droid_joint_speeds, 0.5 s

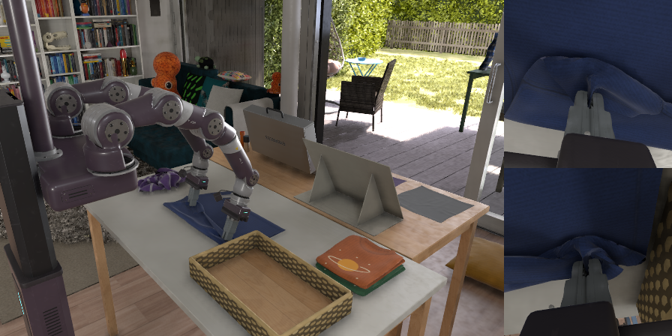R joints -2 81 24 46 0 54 2, 432 -172 834, -42 -1 -91, 1 -100 1, 4. L joints -8 86 11 54 0 46 8, 472 133 833, -28 4 -96, 0 -100 -4, 4. Torso joints 884. Base. Camera -280 -1199 1602, 58 72 -38, 78 -63 0

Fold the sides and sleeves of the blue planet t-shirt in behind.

[0.00, 0.01, -0.09, 0.09, 0.00, -0.01, 0.00, 0.96, 0.00, 0.02, -0.01, -0.03, 0.00, 0.03, 0.00, 1.00, -0.013, 0.000, 0.000, 0.000]
